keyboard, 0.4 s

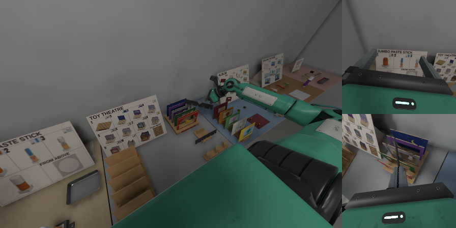R 192 484 581, -66 72 21, 41 11 91, 2. L -655 246 18, -39 29 88, 92 5 39, 110. Base. Head -30 46. Camera 729, 0 72 70, 100 0 0

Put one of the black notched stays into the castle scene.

R> a19 f4 w30 i3 e16 l1 x2
